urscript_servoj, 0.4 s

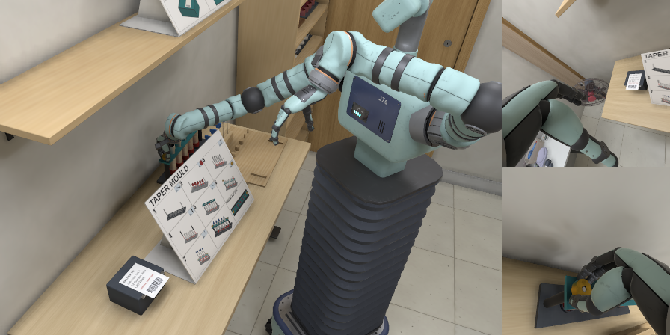R joints 39 38 -21 57 44 -109 126, 535 -479 128, 0 1 -100, 8 -100 -1, 22, tips 12 22 104, 20 55 105, 5 57 105. L joints 123 64 -86 109 122 -96 101, 441 115 551, 0 0 -100, -100 0 0, 81, tips 13 10 103, 18 -89 104, 3 -90 105. Torso joints 430. Base. Camera 948 743 1067, -43 -67 -61, -86 51 5
servoj([0.6850, 0.6582, -0.3629, 1.0002, 0.7736, -1.9087, 2.2064]) # right
rq_move(187) # right
set_thumb([0.012, 0.022, 0.104]) # right
set_index([0.020, 0.055, 0.105]) # right
set_middle([0.005, 0.057, 0.105]) # right
servoj([2.1462, 1.1159, -1.4938, 1.8970, 2.1284, -1.6690, 1.7575]) # left
rq_move(0) # left
set_thumb([0.013, 0.010, 0.103]) # left
set_index([0.018, -0.089, 0.104]) # left
set_middle([0.003, -0.090, 0.105]) # left
set_torso([0.430])
set_base([0.000, 0.000, 0.0000])

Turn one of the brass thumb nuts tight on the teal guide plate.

servoj([0.6040, 0.7339, -0.3959, 1.1471, 0.7715, -1.7665, 1.9861]) # right
rq_move(178) # right
set_thumb([0.014, 0.020, 0.104]) # right
set_index([0.020, 0.056, 0.105]) # right
set_middle([0.005, 0.058, 0.105]) # right
servoj([2.1500, 1.1178, -1.4936, 1.9028, 2.1310, -1.6704, 1.7624]) # left
set_base([0.000, 0.000, -0.0005])
